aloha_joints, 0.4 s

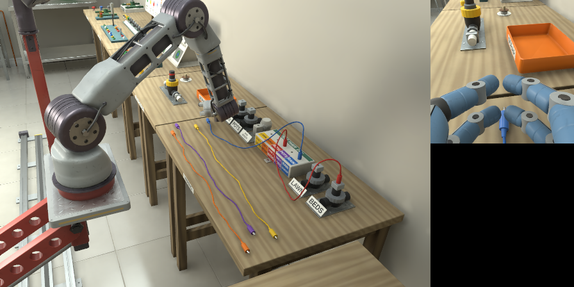R joints -16 52 108 103 59 -69, 798 368 925, 12 90 -41, 99 -13 1, 3, tips 18 -10 146, 18 9 145, -18 9 145, -18 -9 145. Torso joints 455. Base. Camera 240 -952 1602, 35 78 -51, 92 -40 2
[-0.271, 0.902, 1.883, 1.802, 1.037, -1.201, 0.02, 0.018, -0.010, 0.146, 0.018, 0.009, 0.145, -0.018, 0.009, 0.145, -0.018, -0.009, 0.145, 0.455, 0.000, 0.000, 0.000]

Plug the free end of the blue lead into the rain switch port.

[-0.260, 0.989, 1.878, 1.865, 1.049, -1.293, 0.07, 0.018, -0.013, 0.147, 0.018, 0.012, 0.147, -0.018, 0.012, 0.147, -0.018, -0.012, 0.147, 0.455, 0.000, 0.000, 0.000]
